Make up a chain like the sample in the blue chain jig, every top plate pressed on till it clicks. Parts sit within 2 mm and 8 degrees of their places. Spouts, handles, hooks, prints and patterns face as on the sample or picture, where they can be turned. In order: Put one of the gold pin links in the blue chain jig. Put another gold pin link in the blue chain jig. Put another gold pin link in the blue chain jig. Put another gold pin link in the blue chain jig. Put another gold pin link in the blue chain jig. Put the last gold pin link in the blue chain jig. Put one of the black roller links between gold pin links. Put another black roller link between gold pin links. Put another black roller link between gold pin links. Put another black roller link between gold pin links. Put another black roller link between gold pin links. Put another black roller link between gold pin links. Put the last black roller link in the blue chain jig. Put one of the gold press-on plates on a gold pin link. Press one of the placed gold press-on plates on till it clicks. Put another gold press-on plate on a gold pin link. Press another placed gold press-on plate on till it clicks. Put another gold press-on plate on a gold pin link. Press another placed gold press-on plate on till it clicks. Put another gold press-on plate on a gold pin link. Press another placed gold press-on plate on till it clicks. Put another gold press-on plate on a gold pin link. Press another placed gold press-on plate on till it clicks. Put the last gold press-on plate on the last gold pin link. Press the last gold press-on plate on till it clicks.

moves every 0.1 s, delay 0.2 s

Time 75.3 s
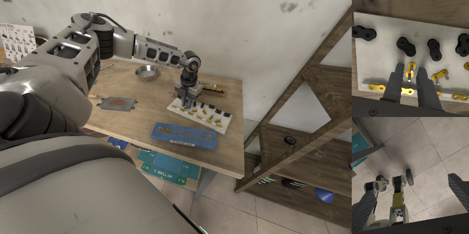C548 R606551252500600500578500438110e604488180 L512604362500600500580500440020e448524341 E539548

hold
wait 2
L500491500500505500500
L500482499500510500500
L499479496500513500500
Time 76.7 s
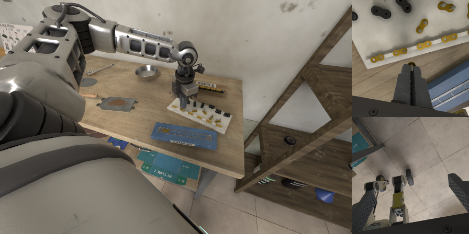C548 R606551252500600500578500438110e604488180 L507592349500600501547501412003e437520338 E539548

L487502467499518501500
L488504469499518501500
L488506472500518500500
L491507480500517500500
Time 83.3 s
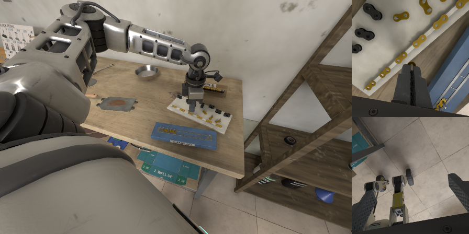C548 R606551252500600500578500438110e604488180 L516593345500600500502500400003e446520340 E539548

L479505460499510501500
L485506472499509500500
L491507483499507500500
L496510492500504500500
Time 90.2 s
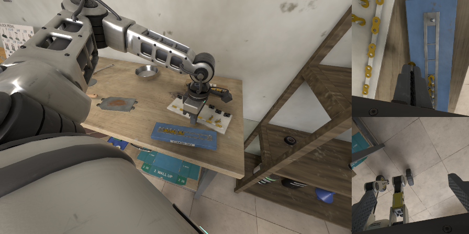C548 R606551252500600500578500438110e604488180 L515593326500600500455500411003e447517340 E539548

L496510494500487500500
L499512498500489500500
L500510500500494500500
L501506500500498500500
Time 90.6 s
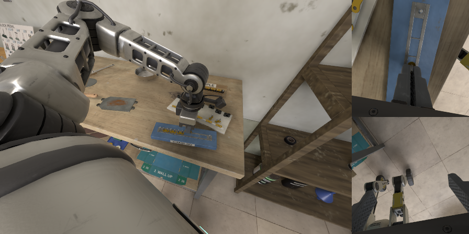C548 R606551252500600500578500438110e604488180 L511596320500600500473501404003e445519340 E539548

hold
hold
hold
L500501501
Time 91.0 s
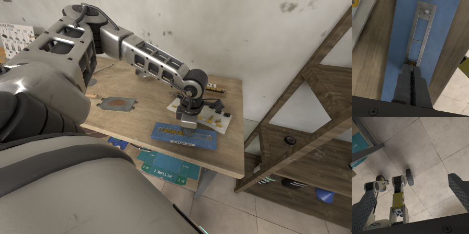C548 R606551252500600500578500438110e604488180 L511599320500600500481500402003e446520340 E539548

hold
L499502500
L499502500
L500502500
hold
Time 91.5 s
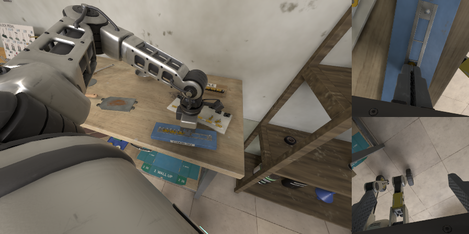C548 R606551252500600500578500438110e604488180 L511600320500600500481500402003e446521340 E539548

L500501500
hold
hold
L500501500500500500513
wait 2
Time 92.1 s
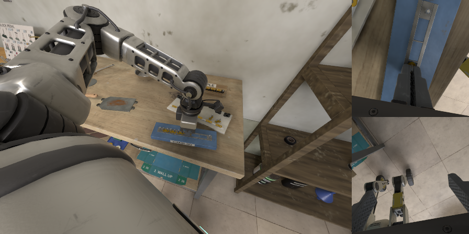C548 R606551252500600500578500438110e604488180 L511600320500600500480500402003e446521340 E539548

hold
L500495500500497500500
L500487500500493500500
L502484501500490500504
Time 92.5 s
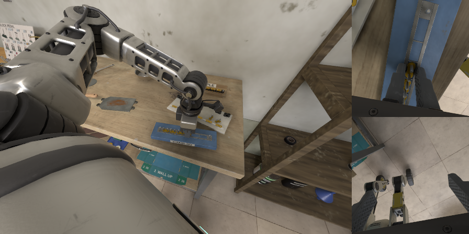C548 R606551252500600500578500438110e604488180 L511601320500600500481500402016e446521340 E539548

L504489503500487500500
L508493508500485500500
L513495512500484500500e509496501
L517497515500484500500e515495501
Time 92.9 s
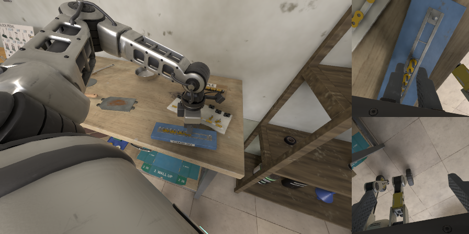C548 R606551252500600500578500438110e604488180 L512595321500600500498500400020e446519340 E539548

L519499516500484500500
L520500517500483500500
L521500518500483500500
L521500518500483500500
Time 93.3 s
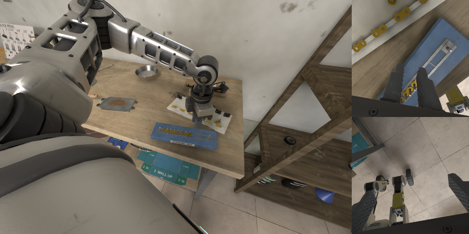C548 R606551252500600500578500438110e604488180 L520594328500600500523500403020e451518340 E539548

L520500518500483500500
L520501518500483500500
L520503517500483500500
L520506517501484499500
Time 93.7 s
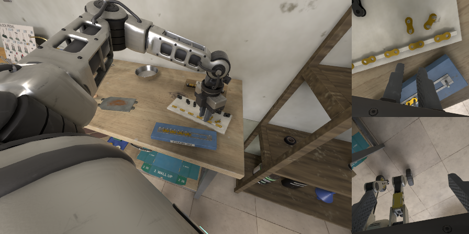C548 R606551252500600500578500438110e604488180 L529594336499600500548500412020e459518341 E539548

L518509516501484499500
L515509513500484500500
L510507508500485500500
L505504505501489500500
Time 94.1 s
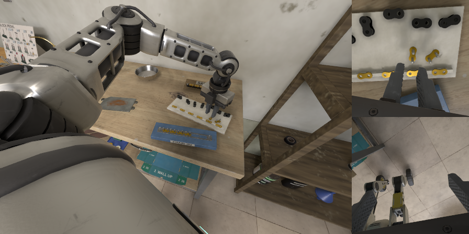C548 R606551252500600500578500438110e604488180 L537597343500600500568500427020e467521340 E539548

hold
hold
L500500500
hold
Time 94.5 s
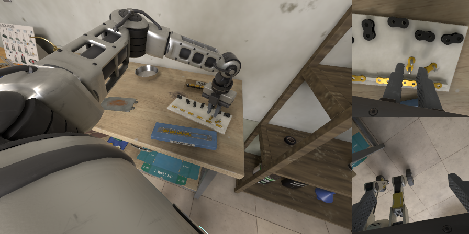C548 R606551252500600500578500438110e604488180 L539599345499600500577501437020e471522340 E539548

L500503500e501497499
L500510500
L500512500500501500500
L500510500
L500506500
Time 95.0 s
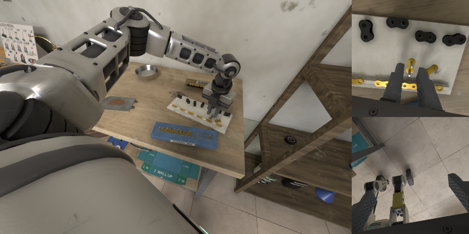C548 R606550252500600500578500438110e604488180 L539600345500600500577501436020e471521340 E539548

L500503500
hold
L500500500500500500480
hold
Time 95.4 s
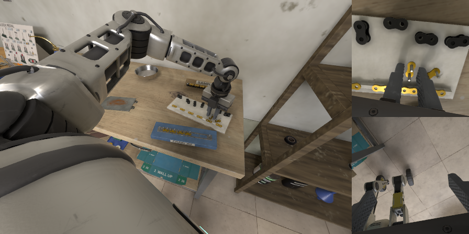C548 R606550252500600500578500438110e604488180 L539603345500600500577500436020e472523340 E539548

hold
hold
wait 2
L500491500500505500500
L500483500500510500500
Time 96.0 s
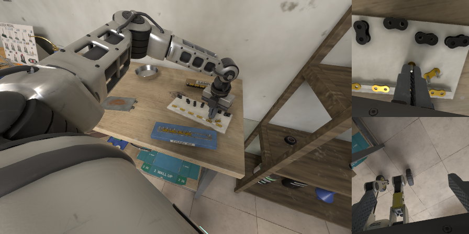C548 R606550252500600500578500438110e604488180 L539603345500600500577500436003e472523340 E539548

L498479497500512500500
L495480494499514500500
L490484488499516500500
L486489483500517500500
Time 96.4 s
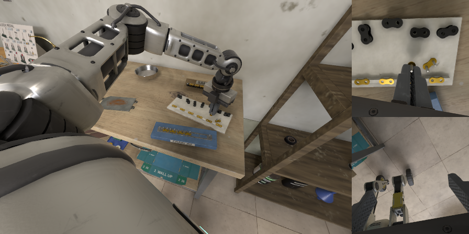C548 R606550252500600500578500438110e604488180 L539596344500600500566500425003e470520340 E539548

L483494480500517500500
L483497478500517500500
L483499478500517500500
L482500477500518501500
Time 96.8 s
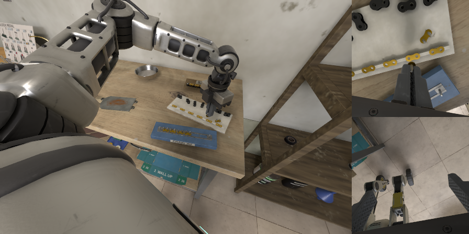C548 R606550252500600500578500438110e604488180 L532591336500600500545500411003e464517340 E539548

L482501477500518501500
L482502478499517500500e488497500
L483504480499517500500
L485506482500517500500
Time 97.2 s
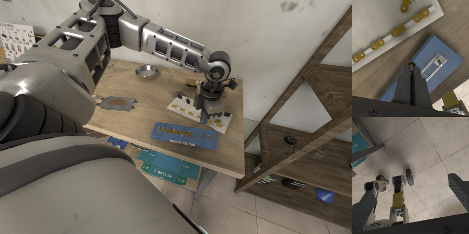C548 R606550252500600500578500438110e604488180 L525592326500600501519501402003e458517340 E539548

L489507486500516500500
L494507491499514500500
L497509496499513500500
L499512499500511500500
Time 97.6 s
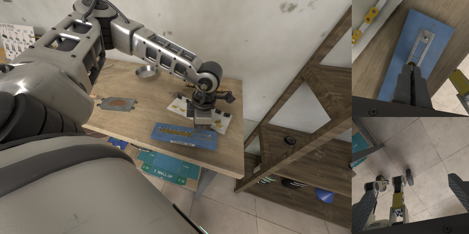C548 R606551252500600500578500438110e604488180 L519595319500600500494500400003e454518341 E539548

L500510500500506500500
L500506500500502500500
hold
hold
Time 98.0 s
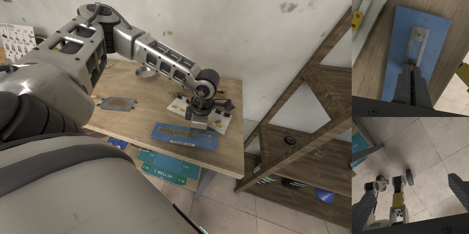C548 R606551252500600500578500438110e604488180 L518599318500600500481500402003e454520341 E539548

hold
L501501500
hold
L500502501
L500502501
L500502500
